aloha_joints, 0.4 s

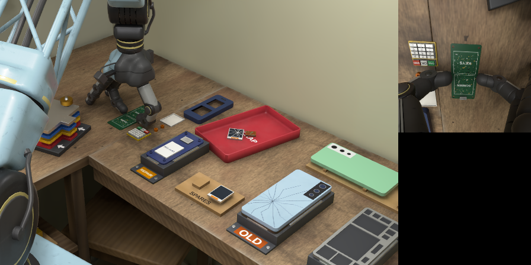R joints -18 52 12 86 -13 43 -47, 746 333 4, 0 1 -100, 16 99 1, 40, tips 0 -33 158, 30 118 163, 0 30 160, -30 118 162. Torso joints 476. Camera -268 -545 806, 70 47 -53, 57 -82 2
[-0.313, 0.915, 0.205, 1.495, -0.220, 0.752, -0.814, 0.26, 0.000, -0.033, 0.158, 0.030, 0.118, 0.163, 0.000, 0.030, 0.160, -0.030, 0.118, 0.162, 0.476]

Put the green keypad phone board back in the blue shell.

[-0.314, 0.904, 0.205, 1.497, -0.220, 0.765, -0.813, 0.16, 0.000, -0.031, 0.157, 0.030, 0.115, 0.165, 0.000, 0.028, 0.159, -0.030, 0.113, 0.166, 0.476]
